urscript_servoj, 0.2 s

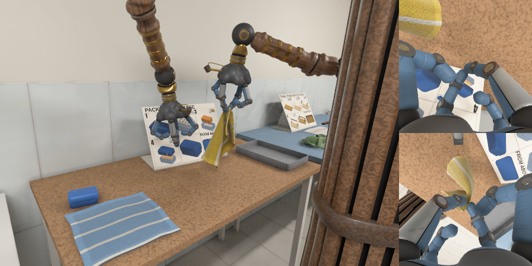R joints -43 43 -52 83 27 -102 135, 297 446 1122, 12 13 -98, 78 -62 1, 2, tips 0 -10 178, 34 0 132, 3 12 179, -34 0 132. L joints 107 88 -139 102 87 -41 2, 267 650 966, 4 -17 -98, -99 -15 -1, 0, tips 0 9 178, 34 0 132, 0 -7 176, -34 0 132. Torso joints 631. Base. Camera -703 413 1292, 95 14 -27, 16 -99 4
servoj([-0.7441, 0.7510, -0.9034, 1.4467, 0.4639, -1.7843, 2.3499]) # right
rq_move(252) # right
set_thumb([0.000, -0.010, 0.178]) # right
set_index([0.034, 0.000, 0.132]) # right
set_middle([0.003, 0.012, 0.179]) # right
set_ring([-0.034, 0.000, 0.132]) # right
servoj([1.8628, 1.5279, -2.4302, 1.7885, 1.5186, -0.7122, 0.0420]) # left
rq_move(255) # left
set_thumb([0.000, 0.009, 0.178]) # left
set_index([0.034, 0.000, 0.132]) # left
set_middle([0.000, -0.007, 0.176]) # left
set_ring([-0.034, 0.000, 0.132]) # left
set_torso([0.631])
set_base([0.000, 0.000, 0.0000])

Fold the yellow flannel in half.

rq_move(255) # right
set_thumb([0.000, -0.007, 0.177]) # right
set_middle([0.000, 0.003, 0.174]) # right
set_ring([-0.035, 0.000, 0.132]) # right
set_thumb([0.000, 0.007, 0.177]) # left
set_middle([0.000, -0.003, 0.174]) # left
set_base([0.000, 0.000, -0.0002])
